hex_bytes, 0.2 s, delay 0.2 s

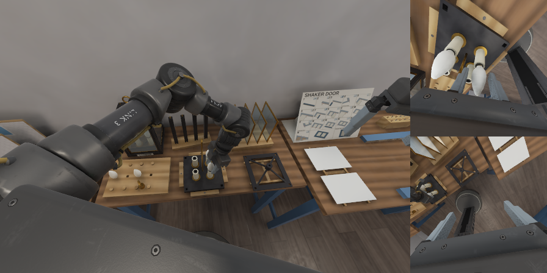R 392 267 214, 0 100 0, 97 0 -25, 110. L 28 639 324, -30 94 -14, 38 -1 -92, 45. Base. Head 14 52. Camera 773, 0 79 62, 100 0 0

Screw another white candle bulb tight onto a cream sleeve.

8008008008008008000008007FC7F6800800800C29800800800800800
